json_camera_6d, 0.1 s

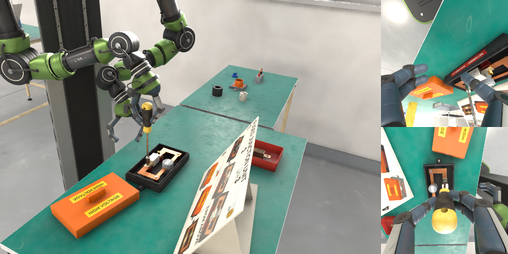R -140 -30 972, -5 87 50, -92 -23 30, 22, tips 0 -21 145, 12 16 146, -12 20 145. L -235 48 1119, -3 100 10, 100 2 9, 59, tips 0 39 137, 12 -38 138, -12 -37 138. Base. Camera 685, 6 -87 -49
{"right": {"position": [-0.140, -0.030, 0.972], "rotation": [-0.379, 0.442, -0.813, -0.924, -0.232, 0.304], "gripper": 0.022, "thumb": [0.000, -0.021, 0.145], "index": [0.012, 0.016, 0.146], "middle": [-0.012, 0.020, 0.145]}, "left": {"position": [-0.235, 0.048, 1.119], "rotation": [-0.091, -0.098, 0.991, 0.996, 0.017, 0.093], "gripper": 0.059, "thumb": [0.000, 0.039, 0.137], "index": [0.012, -0.038, 0.138], "middle": [-0.012, -0.037, 0.138]}, "base": [0.000, 0.000, 0.000]}

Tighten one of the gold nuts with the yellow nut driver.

{"right": {"position": [-0.142, -0.028, 0.975], "rotation": [-0.776, 0.280, -0.566, -0.629, -0.415, 0.658], "gripper": 0.007, "thumb": [0.000, 0.006, 0.133], "index": [0.012, -0.006, 0.136], "middle": [-0.012, -0.003, 0.136]}, "left": {"position": [-0.235, 0.048, 1.119], "rotation": [-0.091, -0.098, 0.991, 0.995, 0.018, 0.093], "gripper": 0.059, "thumb": [0.000, 0.039, 0.137], "index": [0.012, -0.038, 0.138], "middle": [-0.012, -0.038, 0.138]}, "base": [0.000, 0.000, 0.000]}
